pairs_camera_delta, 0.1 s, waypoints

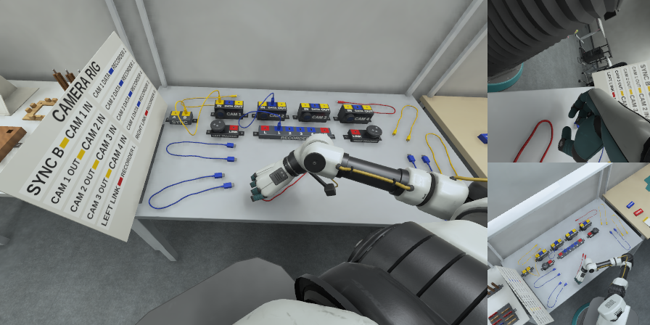R 54 87 661, -29 28 92, -78 49 -39, 8, tips 18 30 107, 18 63 108, 6 43 74, -10 40 66, -22 39 59. Base. Head -29 50. Camera 1403, 3 -60 -80

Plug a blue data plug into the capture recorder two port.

position x=+0 y=-1 z=+1 rotation rx=+0.1 ry=+0.5 rz=-0.8 grip=+1 thumb thumb_x=+0 thumb_y=-1 thumb_z=+0 index index_x=+0 index_y=+0 index_z=+0 middle middle_x=+0 middle_y=+0 middle_z=+0 ring ring_x=+0 ring_y=+0 ring_z=+0 little little_x=+0 little_y=+0 little_z=+0 | base forward=+0 left=+0 turn_left=-0.1 | head pan=-0.3 tilt=+0.0
